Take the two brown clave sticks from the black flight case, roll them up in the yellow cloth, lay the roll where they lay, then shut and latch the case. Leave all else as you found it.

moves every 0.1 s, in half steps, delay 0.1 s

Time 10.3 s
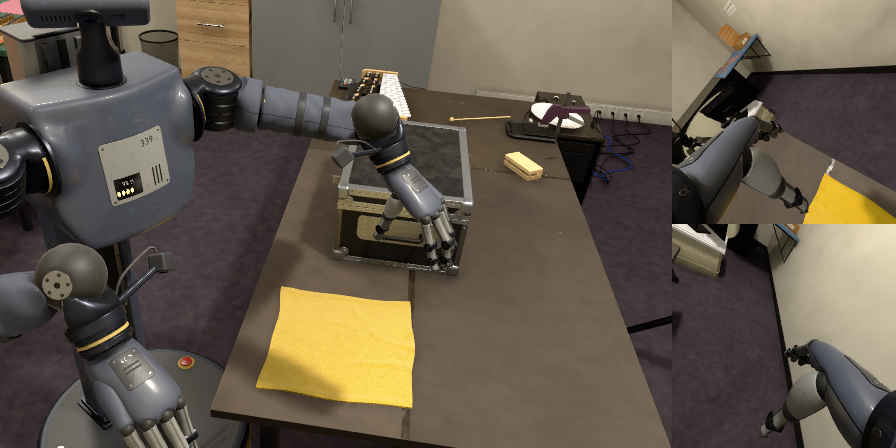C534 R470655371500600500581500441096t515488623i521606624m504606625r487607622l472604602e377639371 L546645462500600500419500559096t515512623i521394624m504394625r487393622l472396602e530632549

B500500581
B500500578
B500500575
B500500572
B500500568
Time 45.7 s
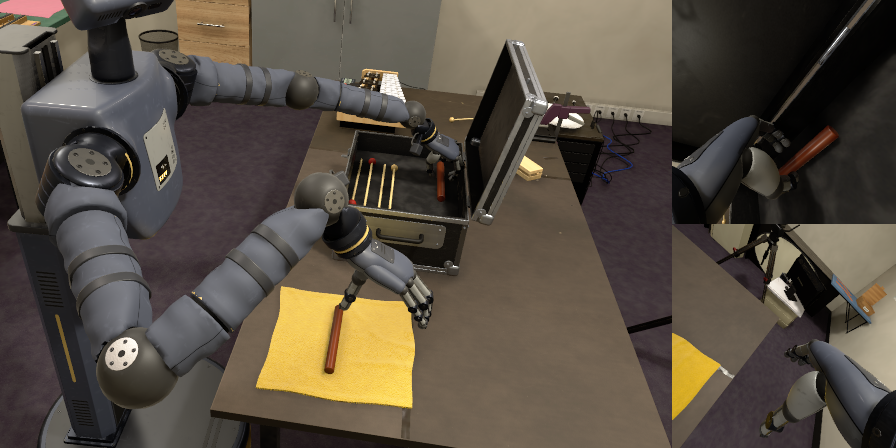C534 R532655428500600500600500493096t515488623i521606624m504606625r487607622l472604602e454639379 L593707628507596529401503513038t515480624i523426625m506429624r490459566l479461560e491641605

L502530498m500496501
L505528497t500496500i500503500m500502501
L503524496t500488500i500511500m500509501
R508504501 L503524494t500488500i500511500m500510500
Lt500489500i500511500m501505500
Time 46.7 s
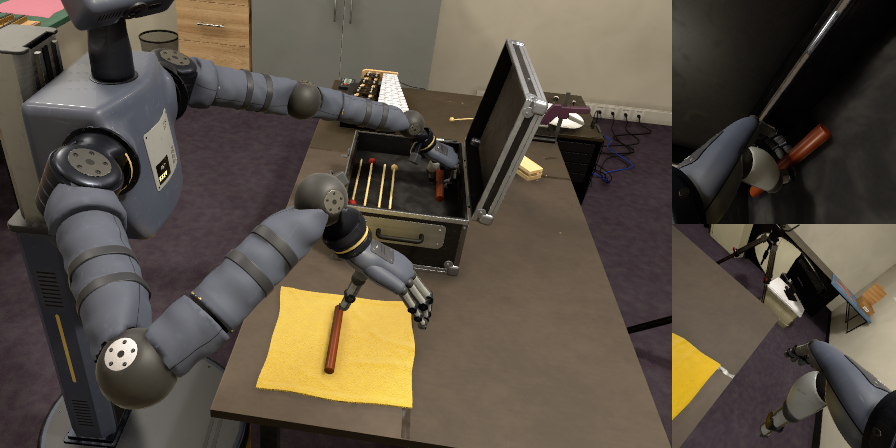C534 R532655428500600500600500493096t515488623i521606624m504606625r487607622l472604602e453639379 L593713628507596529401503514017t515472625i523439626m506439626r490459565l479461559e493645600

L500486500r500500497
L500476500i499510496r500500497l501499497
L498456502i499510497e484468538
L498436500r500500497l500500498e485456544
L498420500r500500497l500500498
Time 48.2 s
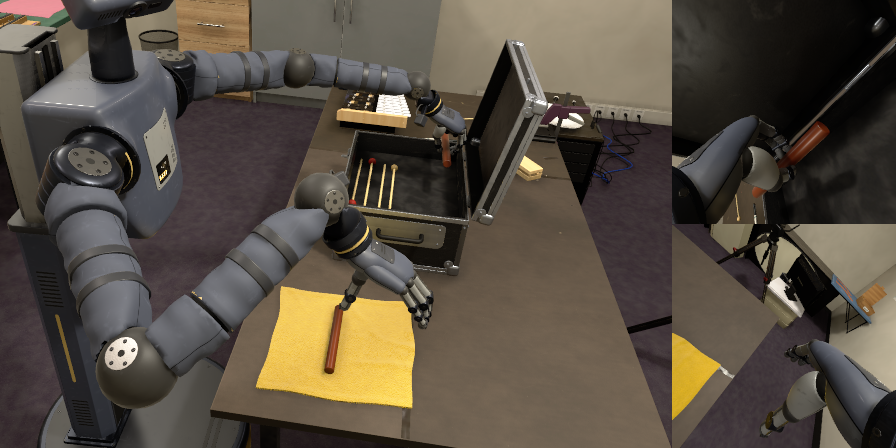C534 R532655428500600500600500493096t515488623i521606624m504606625r487607622l472604602e453639379 L593686627507596529401503513016t515470625i523439625m507440625r490458556l478459551e487630613

L457460440
L449456427e463468541
L446458418e466470533
L447462416e478478521
L447468416e483486516
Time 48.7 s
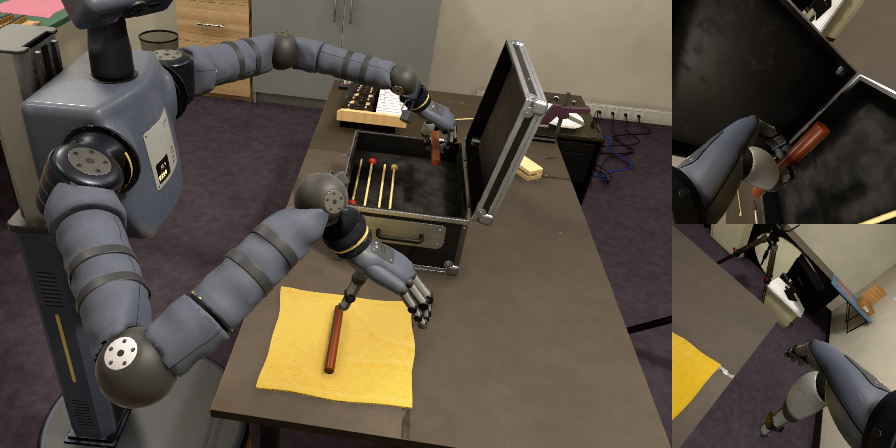C534 R532655428500600500600500493096t515488623i521606624m504606625r487607622l472604602e453639379 L580675608508595529401504514016t515470625i523439625m507440625r490458556l478459551e478623624

L445472414e488488510
L441480414e495488503
L441486412500498502500
L443494412
L444498410
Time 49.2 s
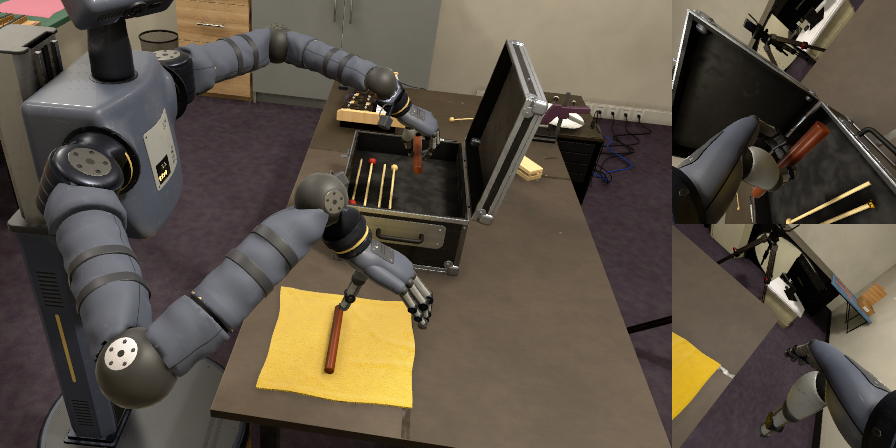C534 R532655428500600500600500493096t515488623i521606624m504606625r487607622l472604602e453639379 L563670582507595529401504513016t515470625i523439625m507440625r490458556l478459551e475620626

L443506412
L443512412
L443520412t501478492r500499499e528504474
L443524414e534504467
L445530416e537508459
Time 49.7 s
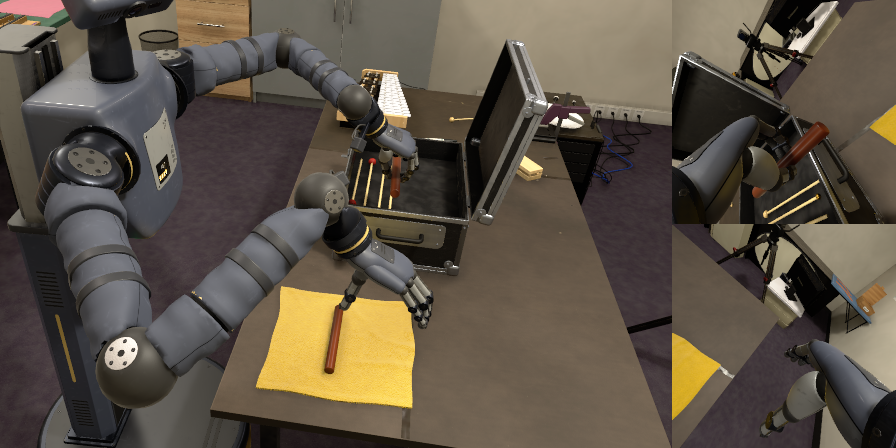C534 R532655428500600500600500493096t515488623i521606624m504606625r487607622l472604602e453639379 L548674558507596529401504513016t515470625i523439625m507440625r490457556l478459551e482621619

L446536418
L448542421
L448544421
L448548421
L450552423500498500500e537532431
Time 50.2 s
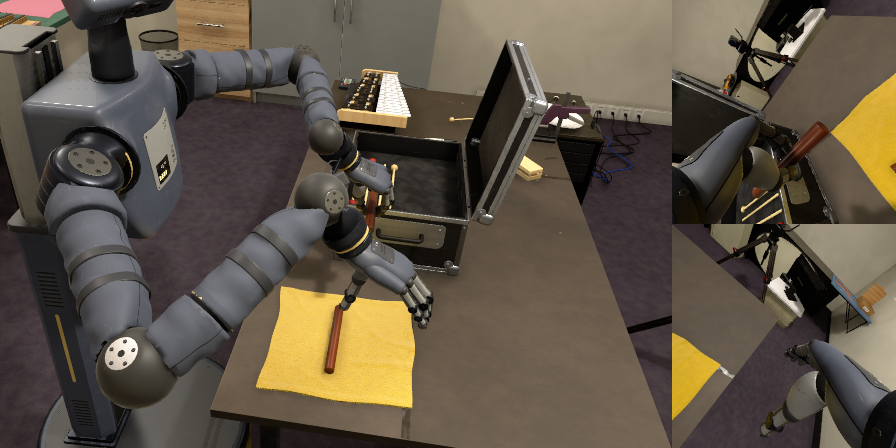C534 R532655428500600500600500493096t515488623i521606624m504606625r487607622l472604602e453639379 L533685536507596529401503512016t515470624i523439625m507440625r490457556l478459551e493628605

L451556425e534532428
L453558428
L453562430
L454566432
L456568434
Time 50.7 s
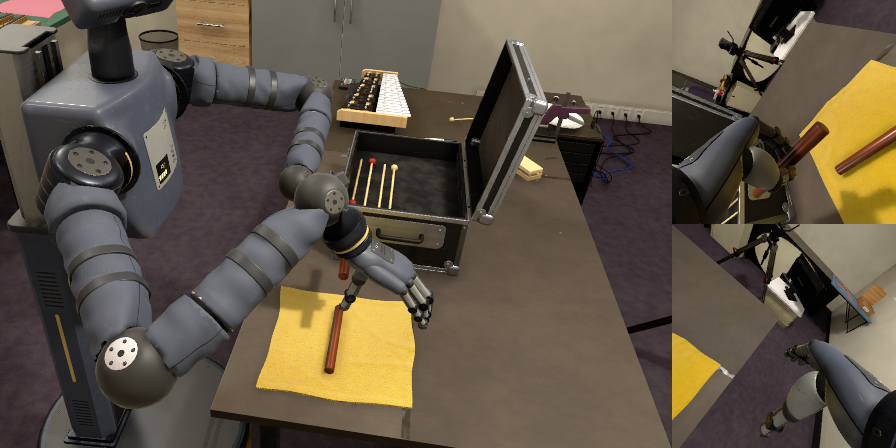C534 R532655428500600500600500493096t515488623i521606624m504606625r487607622l472604602e453639379 L522700518507596529401503512016t515470624i523439625m507440625r490457556l478459551e499637588

L458568436e502550425
L458572436e496550424
L459572439e489552427
L464572448e484550437
L472572459e480546450
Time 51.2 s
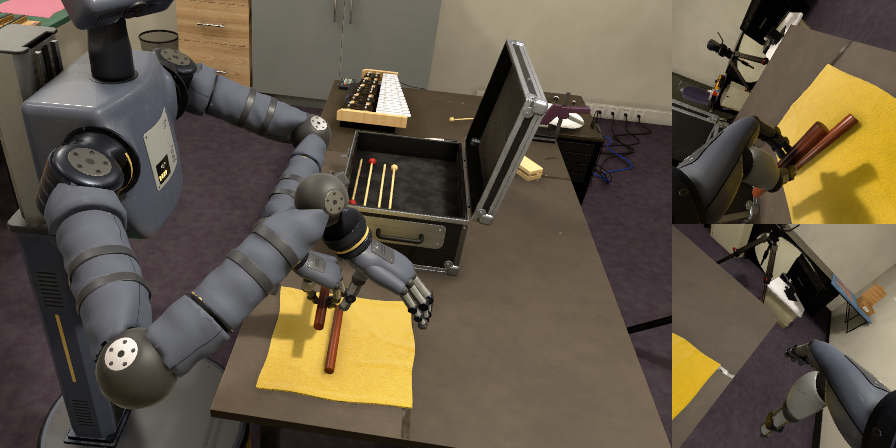C534 R532655428500600500600500493096t515488623i521606624m504606625r487607622l472604602e453639379 L509722499506595529401503511016t515470624i523439625m507440625r490457556l478459551e498655565

L482568475e479540466
L492564489e483532481
L498552498
L500540500
L500528502
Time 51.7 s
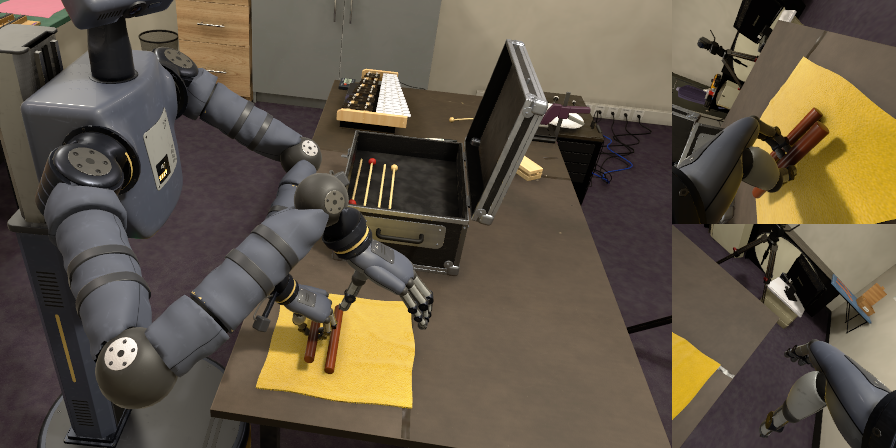C534 R532655428500600500600500493096t515488623i521606624m504606625r487607622l472604602e453639379 L507738495506595529401503512016t515470624i523439625m507440625r490457556l478459551e494663559

L500518500t500483495i499507497m499510495
L500510500t500494499i500502500m500504499
Lt500501500i500499500m500499500
Lt500502500i500498500m500498500
Lt500503500i500497500m500497500
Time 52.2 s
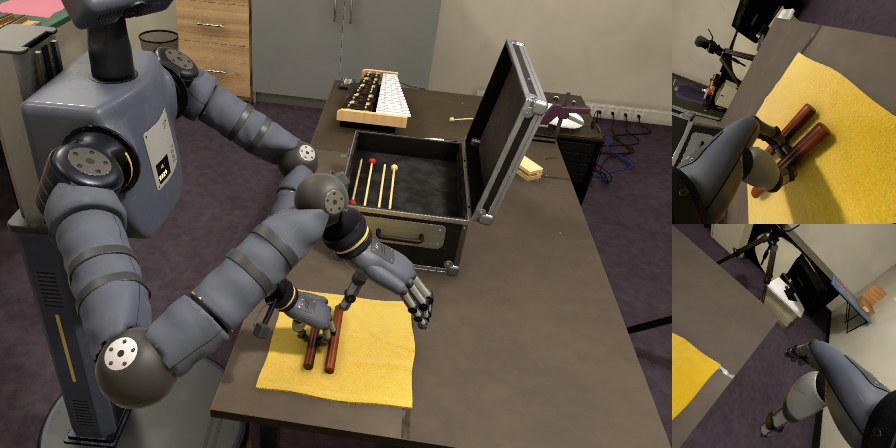C534 R532655428500600500600500493096t515488623i521606624m504606625r487607622l472604602e453639379 L507741496507596529401503512020t515473625i524437625m507438626r490457556l478459551e493665559

Lt500503500i500496500m500496500
Lt500505500i500493500m500491500r500500503l500500503
Li500494500r500501503l500501503
Lm499495500r500502507l501502506
Li500498500r500501503
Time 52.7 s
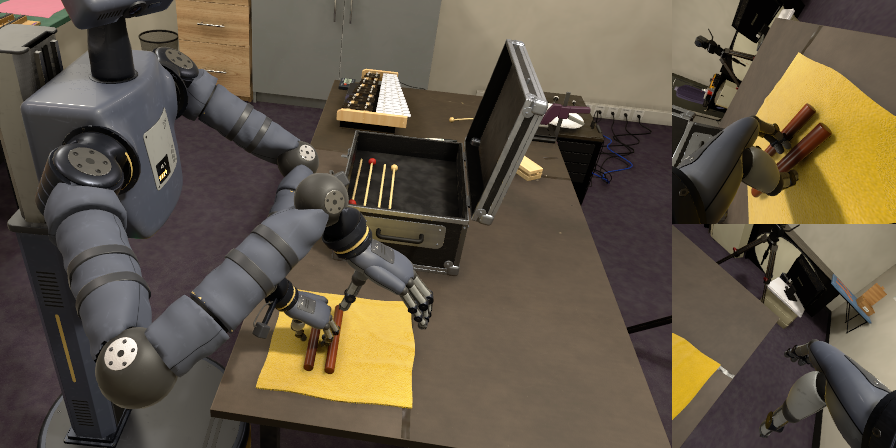C534 R532655428500600500600500493096t515488623i521606624m504606625r487607622l472604602e453639379 L507741496507596529401503512034t515478625i524430625m507429626r490459560l478460555e493665559

Lr500500502l500500503
Lr500500502l500500502
hold
Lt500499500r500500502
Lr500500502l501500501
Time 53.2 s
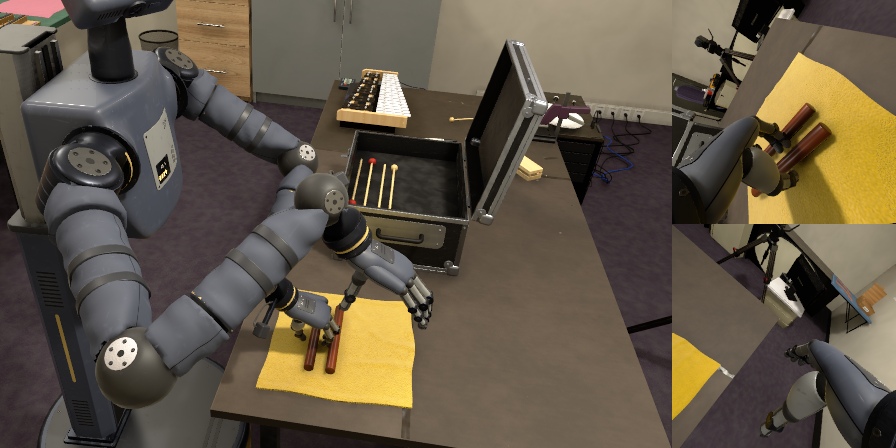C534 R532655428500600500600500493096t515488623i521606624m504606625r487607622l472604602e453639379 L507741496507596529401503512034t515478625i524429625m506429626r490459564l478461559e493665559

hold
hold
Lr500501501
hold
hold
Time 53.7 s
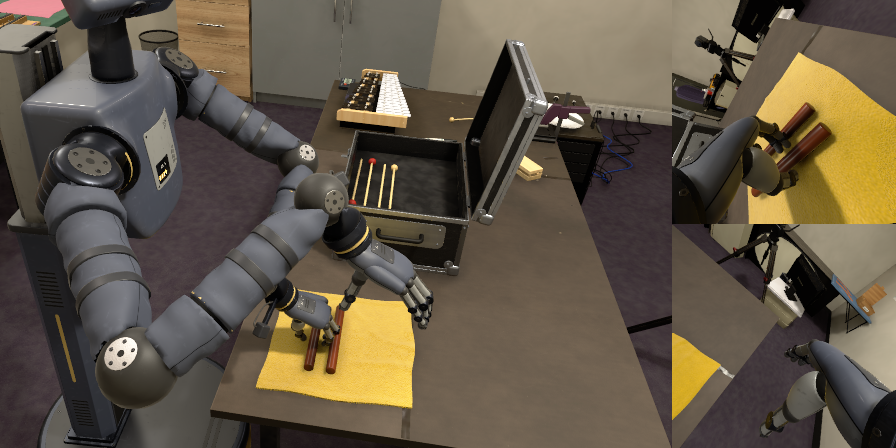C534 R532655428500600500600500493096t515488623i521606624m504606625r487607622l472604602e453639379 L507741496507596529401503512034t515477625i524429625m506429626r490460566l479461560e493665559

hold
Ri501500500r500494501l500499500
Ri502500500m501500500r500467498l502482507
Rm502500500r502439474l505451500
Ri502500500m502500500r502447453l507439474
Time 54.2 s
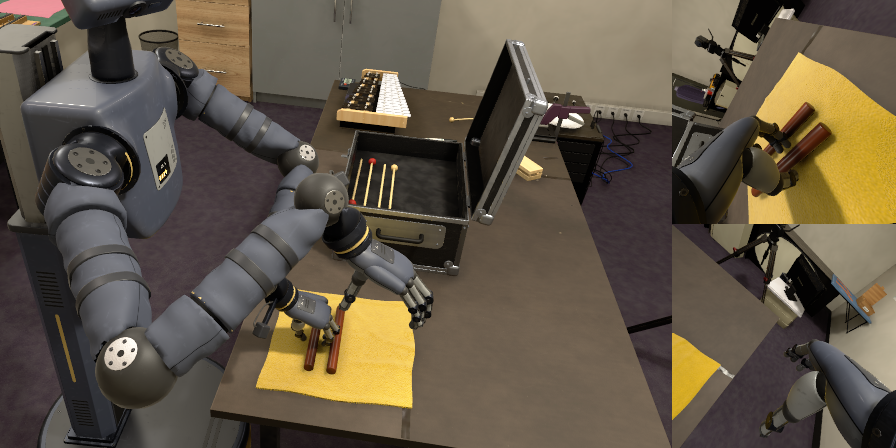C534 R532655428500600500600500493096t515488623i523605624m505606625r486567616l473580609e453639379 L507741496507596529401503512034t515477625i524429625m506429626r490460566l479461560e493665559

Rr504472453l505458452
Rl503486463
Rr500499492l500500482
Rr500500498l500501496
Rt500507501i500490501m500492500r500501496l501501497 L500494500
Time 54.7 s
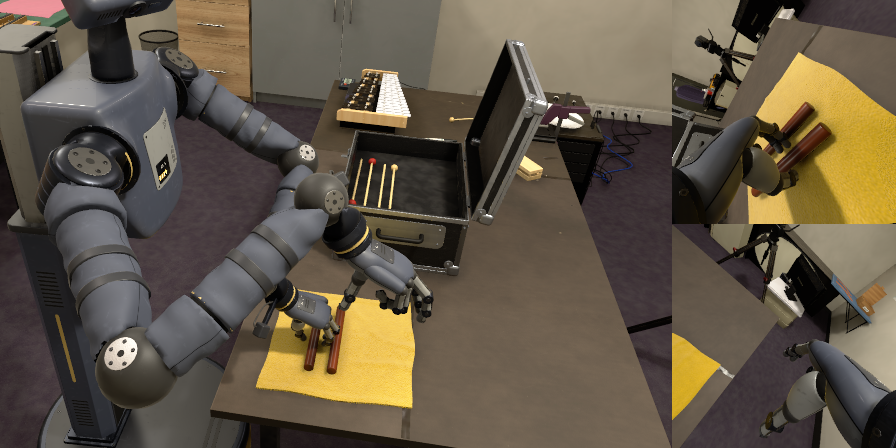C534 R532655428500600500600500493096t515488623i524605624m506606625r490539570l478538561e453639379 L507741496507596529401503512034t515477625i524429625m506429626r490460566l479461560e493665559

Rt500512501i500485501m500488500 L500480500
Rt500513501i500487500m500488500 L500464500
Rt500512500i500489500m500488500 L500450500e515474505
Rt500513500i500488500m500488500 L497446508498502500500i500501500m500501500
Rt500512500i500488500m500488500 L490454523493506503500
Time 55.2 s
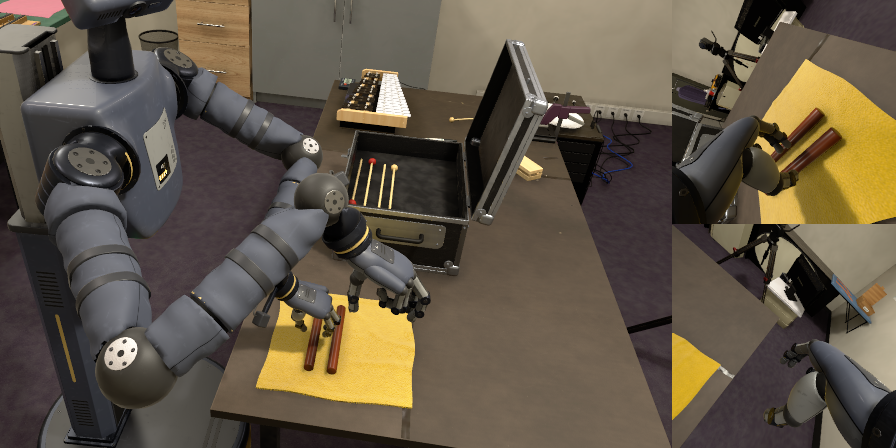C534 R532655428500600500600500493068t515504624i524586625m506589625r490540566l479539560e453639379 L507732496507596528401504512034t515477625i524429625m506429626r490460566l479461560e495661560

Rt500512500i500488500m500488500 L481472545487512504500
Rt500510500i500495500m500488500 L473496567481518505500
Rt500509500i500495500m500495500 L467512578478522509500e487480621
Rt500502500i500496500m500495500 L465516581476522508500e476474626
Rt500503500i500497500 L466514576478520509500
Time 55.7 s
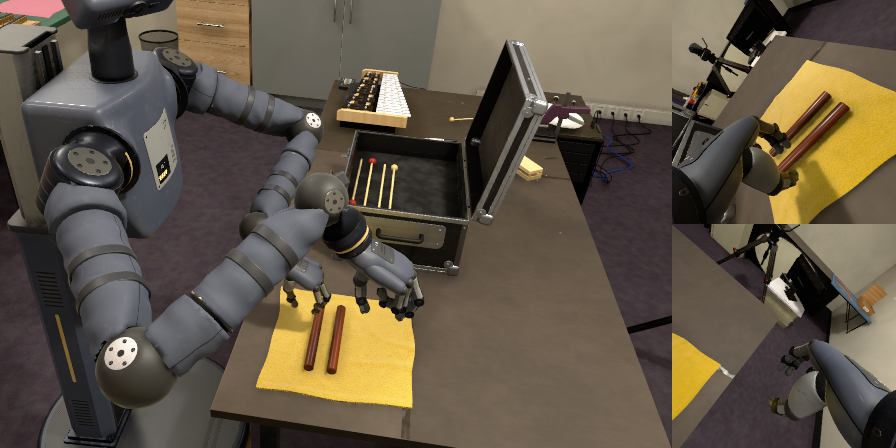C534 R532655428500600500600500493037t515521624i524572625m506573625r490540566l479539560e453639379 L500729511505599512404502527033t515477625i524430625m506430626r490460566l479461560e495656582

Rt500505499i499497499m500496499r500500499 L471512564481518507500
Rt500502500i499500500m500499500r500500499 L481508545487514504500
Ri500501500r501500500 L491504521
Rr500500501 L497500504498502502500
hold
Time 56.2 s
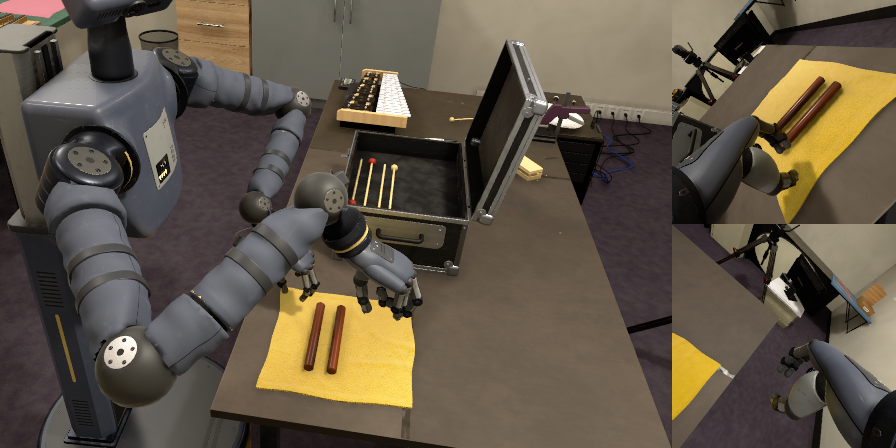C534 R532655428500600500600500493032t515523624i524571625m506570625r491540566l479539560e453639379 L494731522502600499407502538033t515477625i524430625m506430626r490460566l479461560e486651605

Rr499500500
R500500502
R501504508504500501500
R503510521512498502500
R506516535522498503500
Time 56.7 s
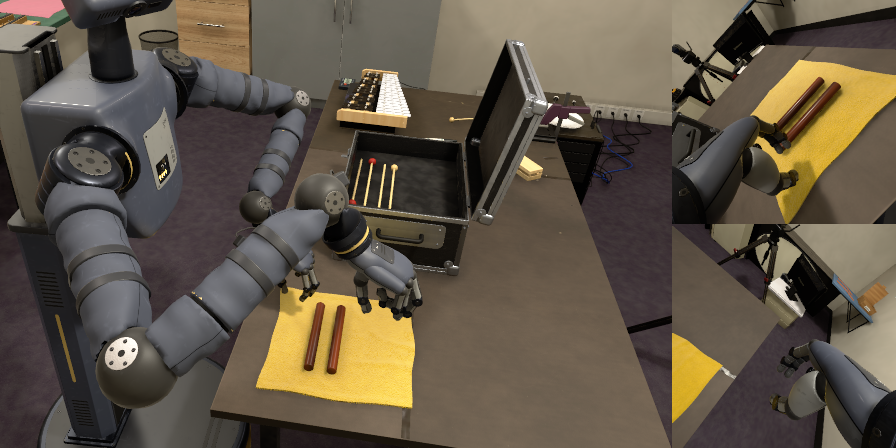C534 R532656430499600504600501493033t515523624i524571625m506570625r490540566l479539560e454639379 L495731522502600499407502538033t515477625i524430625m506430626r490460566l479461560e486651605

R508522550532498505500
R508524564541500509500e508522511
R508526578551502512500e506526511
R506524588561504514500e506532515
R507516594570508517500e503540517
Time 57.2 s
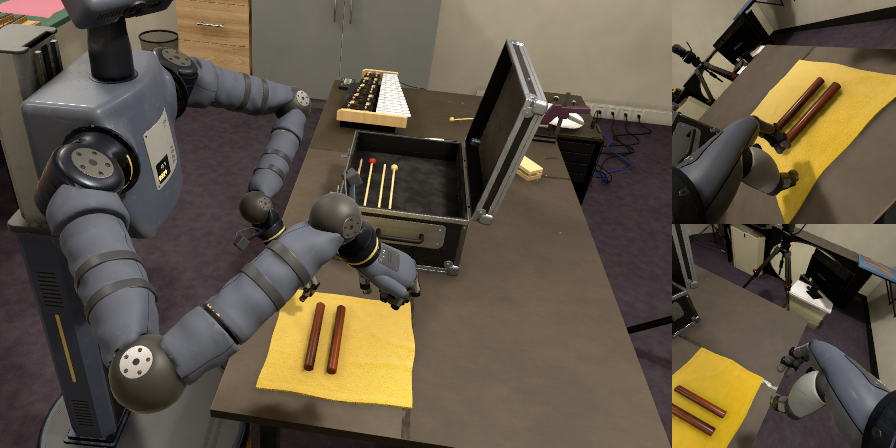C534 R534662451490589545599513496033t515523624i524571625m506570625r490540566l479539560e456646383 L495731522502600499407502538033t515477625i524430625m506430626r490460566l479461560e486651605

R509508597579512523500e503546521
R513500593588518530500e500552524
R521488582595524538500e496558528
R532482564602532545500e491562531
R544484540607538552500e484564534
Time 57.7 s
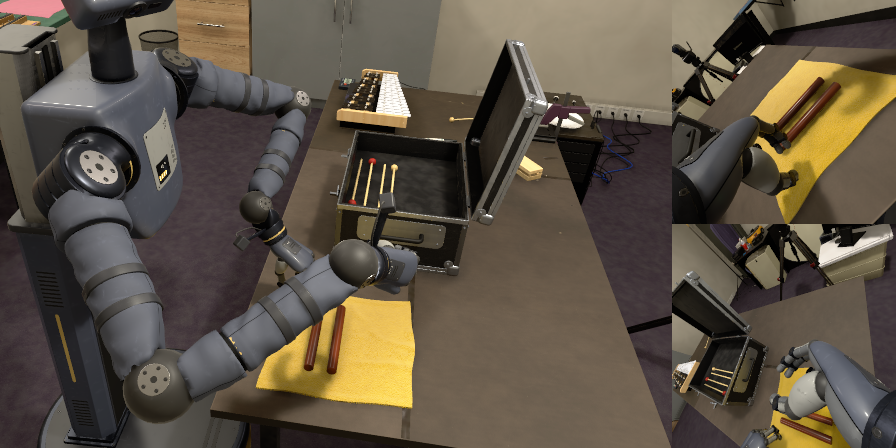C534 R539658476488520597589546502033t515523624i524571625m506570625r490540566l479539560e456661390 L495731522502600499407502538033t515477625i524430625m506430626r490460566l479461560e486651605

R557492513610544560500e480566537
R565508488611548566500e475570543
R564526470612550571500e468572548
R548544465616546573500e459572552
R525554472620542574500e450574559
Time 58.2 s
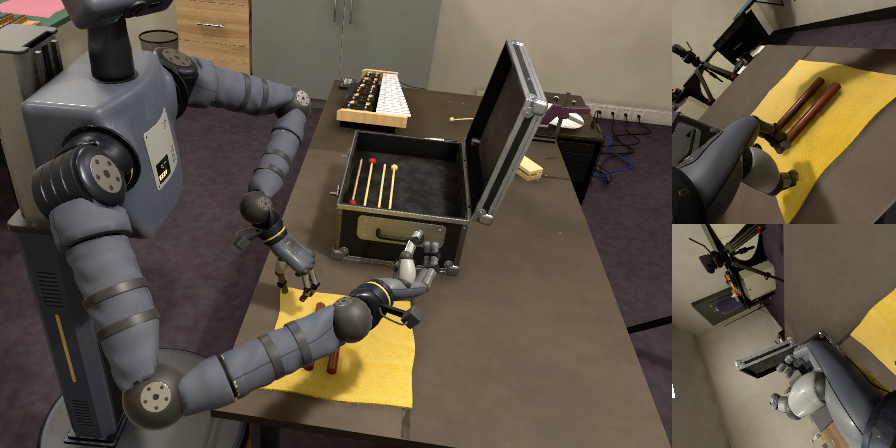C534 R557658472545435561554574539033t515523624i524571625m506570625r490540566l479539560e448679402 L495731522502600499407502538033t515477625i524430625m506430626r490460566l479461560e486651605

R501562480622538574500e443572566
R478570484622536572500e434568568
R461582488622534570500e428562571
R447596489621536568500e423554575
R434604494617538567500e421544576 L500500500
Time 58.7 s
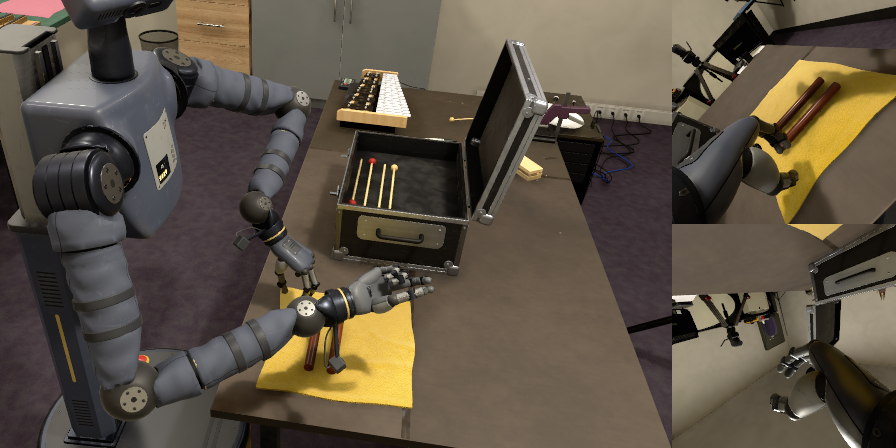C534 R554678464589462476537533587033t515523624i524571625m506570625r490540566l479539560e434694416 L495731522502600499407502538033t515477625i524430625m506430626r490460566l479461560e486651605

R421610501611540564500e419534576
R407608509605542563500e419526574
R400602518598542560500e422518571
R395592526588542557500e427510565
R394578530579542553500e434502560
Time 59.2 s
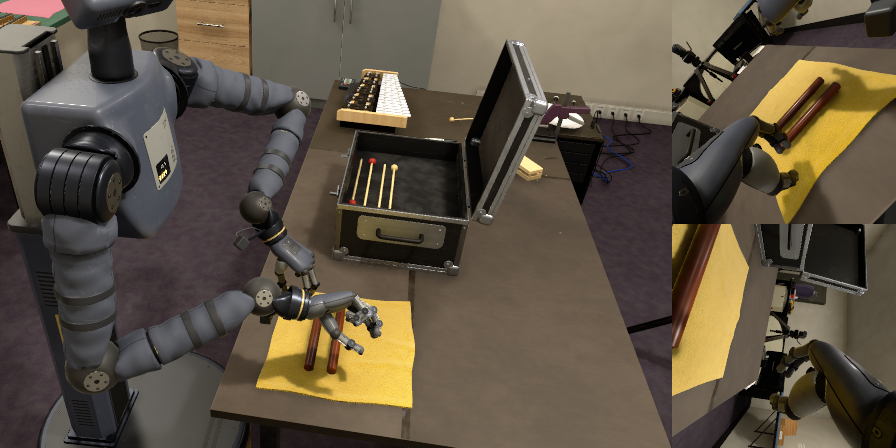C534 R526714466562564455572477566033t515523624i524571625m506570625r490540566l479539560e408703438 L495731522502600499407502538033t515477625i524430625m506430626r490460566l479461560e486651605

R397562534569540552500e441498555
R403548535559538546500e447494550
R413536535550534540500e454492545
R424526530541528535500e461490538
R437518524532524529500e471492532
